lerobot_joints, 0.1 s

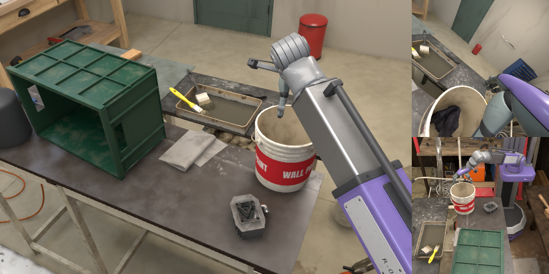R joints 40 115 169 -27 -89 44, 515 -493 281, 0 0 -100, 0 -100 0, 93, tips 15 -18 118, 21 111 114, 4 113 119, -12 113 115, -29 108 93. Torso joints 590. Camera 343 299 856, 36 -66 -66, -89 -44 -4
{"j1.pos": 40.3, "j2.pos": 114.8, "j3.pos": 169.1, "j4.pos": -27.4, "j5.pos": -89.0, "j6.pos": 44.0, "grip.pos": 100, "thumb_x.pos": 15.1, "thumb_y.pos": -17.8, "thumb_z.pos": 118.1, "index_x.pos": 21.2, "index_y.pos": 111.0, "index_z.pos": 114.3, "middle_x.pos": 4.1, "middle_y.pos": 112.6, "middle_z.pos": 118.8, "ring_x.pos": -12.5, "ring_y.pos": 113.1, "ring_z.pos": 115.2, "little_x.pos": -28.8, "little_y.pos": 108.3, "little_z.pos": 93.4, "t1.pos": 589.8}

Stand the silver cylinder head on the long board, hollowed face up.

{"done": true}
